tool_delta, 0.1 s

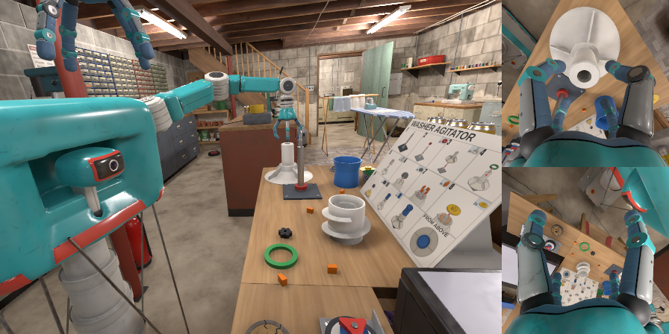R -198 -65 347, 0 100 0, 33 0 94, 126, tips 0 -73 123, 72 0 123, 0 72 123, -72 0 123. L 152 190 1010, 0 100 0, 16 0 99, 76, tips 0 45 123, 44 0 123, 0 -45 123, -45 0 123. Base. Camera 380, -2 30 95, 100 8 0

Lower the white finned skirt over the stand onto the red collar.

R500500500 L501500507500500500501t500500500i501500500m500499500r500500500 B500500500
